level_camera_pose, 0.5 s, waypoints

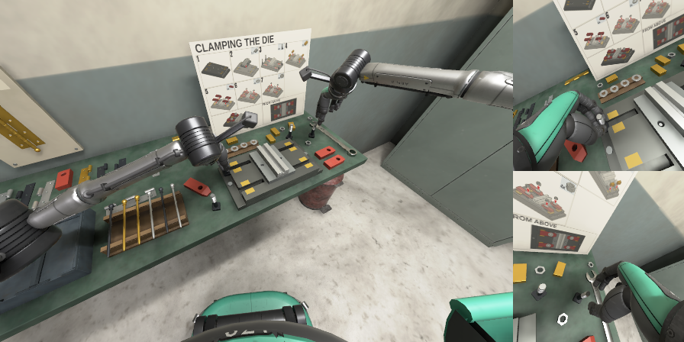R 233 342 541, 0 100 0, 24 0 97, 30, tips 15 24 124, 23 69 125, 7 69 125, -10 40 66, -22 39 60. L -87 370 334, 22 97 10, 49 -2 -87, 0, tips 16 -37 124, 24 -57 126, 6 -44 123, -10 -43 56, -22 -41 51. Base. Camera 427, 1 76 65, 100 -1 0
R558585385500600500524500597030t500500500i500500500m500500500r500500500l500500500 L478592333522597510549498413000t500500500i500500500m500500500r500500500l500500500 B500500500

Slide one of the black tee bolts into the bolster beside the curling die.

R558586385500600500524500597030i500499500m500499500l501500500 L476592332523597510548498412000t501489496i498509497m500501499
